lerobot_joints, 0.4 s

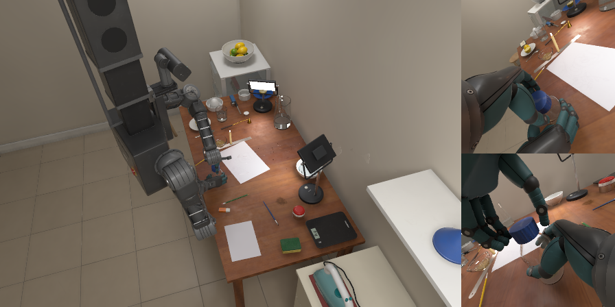R joints 5 17 -76 88 -66 -57 166, 358 82 811, 52 70 -50, 82 -57 5, 56, tips 16 10 124, 22 80 125, 5 83 125, -11 84 121. L joints 78 10 -122 106 -115 98 -3, 352 76 886, 0 0 -100, -31 -95 0, 62, tips 15 -8 125, 21 -85 126, 4 -85 126, -12 -86 122. Torso joints 468. Base. Camera -224 -1161 2388, 34 61 -72, 84 -54 -7
{"right_j1.pos": 4.5, "right_j2.pos": 16.7, "right_j3.pos": -76.1, "right_j4.pos": 87.9, "right_j5.pos": -66.0, "right_j6.pos": -57.2, "right_j7.pos": 165.7, "right_grip.pos": 58, "right_thumb_x.pos": 16.1, "right_thumb_y.pos": 10.2, "right_thumb_z.pos": 123.9, "right_index_x.pos": 21.8, "right_index_y.pos": 80.1, "right_index_z.pos": 125.3, "right_middle_x.pos": 5.1, "right_middle_y.pos": 82.7, "right_middle_z.pos": 125.3, "right_ring_x.pos": -11.3, "right_ring_y.pos": 83.6, "right_ring_z.pos": 121.3, "left_j1.pos": 78.4, "left_j2.pos": 10.5, "left_j3.pos": -122.3, "left_j4.pos": 105.9, "left_j5.pos": -115.0, "left_j6.pos": 98.2, "left_j7.pos": -2.7, "left_grip.pos": 64, "left_thumb_x.pos": 15.0, "left_thumb_y.pos": -8.1, "left_thumb_z.pos": 124.5, "left_index_x.pos": 20.6, "left_index_y.pos": -84.7, "left_index_z.pos": 125.9, "left_middle_x.pos": 3.8, "left_middle_y.pos": -85.2, "left_middle_z.pos": 125.5, "left_ring_x.pos": -12.5, "left_ring_y.pos": -85.6, "left_ring_z.pos": 121.8, "t1.pos": 467.9, "forward.pos": 0.0, "left.pos": 0.0, "turn_left.pos": 0.0}

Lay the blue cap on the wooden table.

{"right_j1.pos": 4.4, "right_j2.pos": 16.8, "right_j3.pos": -76.1, "right_j4.pos": 87.3, "right_j5.pos": -65.7, "right_j6.pos": -57.0, "right_j7.pos": 165.9, "right_grip.pos": 43, "right_thumb_x.pos": 18.2, "right_thumb_y.pos": 67.1, "right_thumb_z.pos": 102.0, "right_index_x.pos": 20.3, "right_index_y.pos": 47.0, "right_index_z.pos": 116.1, "right_middle_x.pos": 5.3, "right_middle_y.pos": 65.2, "right_middle_z.pos": 121.1, "right_ring_x.pos": -11.3, "right_ring_y.pos": 73.3, "right_ring_z.pos": 120.5, "left_j1.pos": 83.2, "left_j2.pos": 11.9, "left_j3.pos": -130.2, "left_j4.pos": 116.1, "left_j5.pos": -133.0, "left_j6.pos": 91.4, "left_j7.pos": -20.8, "left_grip.pos": 53, "left_thumb_x.pos": 15.0, "left_thumb_y.pos": -14.8, "left_thumb_z.pos": 124.0, "left_index_x.pos": 20.6, "left_index_y.pos": -82.7, "left_index_z.pos": 125.9, "left_middle_x.pos": 3.8, "left_middle_y.pos": -82.7, "left_middle_z.pos": 125.5, "left_ring_x.pos": -12.5, "left_ring_y.pos": -82.7, "left_ring_z.pos": 121.8, "t1.pos": 468.1, "forward.pos": 0.1, "left.pos": 0.1, "turn_left.pos": 0.0}
